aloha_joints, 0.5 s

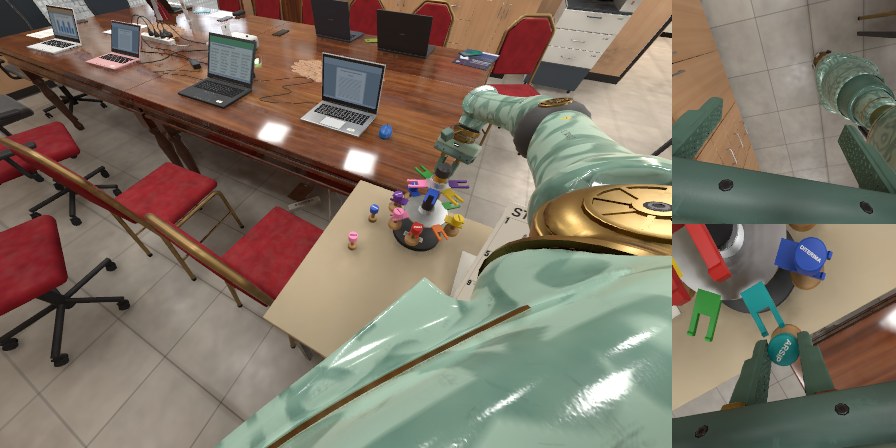R joints 70 67 -92 32 151 -101 73, 369 -641 921, -4 33 -94, 99 12 0, 26. L joints 121 2 56 113 1 135 1, 170 502 1313, 0 0 -100, 0 -100 0, 110. Torso joints 393. Base. Head -37 53. Camera 108 -45 1422, 49 -36 -80, -60 -80 0
[2.104, 0.033, 0.978, 1.975, 0.024, 2.354, 0.017, 1.00, 1.222, 1.176, -1.601, 0.555, 2.641, -1.764, 1.267, 0.24, 0.393, 0.000, 0.000, 0.000, -0.638, 0.919]

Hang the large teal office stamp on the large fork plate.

[2.105, 0.033, 0.977, 1.976, 0.024, 2.352, 0.016, 1.00, 1.218, 1.231, -1.604, 0.659, 2.621, -1.723, 1.288, 0.15, 0.393, 0.000, 0.000, 0.000, -0.637, 0.919]
